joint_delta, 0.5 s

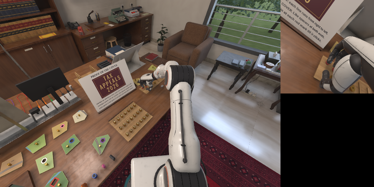R joints 6 52 76 39 42 -97, 794 41 33, 0 0 -100, 73 68 1, 11, tips 24 43 155, 25 90 156, 9 62 105, -14 57 93, -30 56 84. Torso joints 504. Base. Camera 23 150 808, 68 -5 -73, -8 -100 0

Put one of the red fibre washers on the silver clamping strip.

R467483531498351741499t500501500i500500500m500500500r500500500l500500500
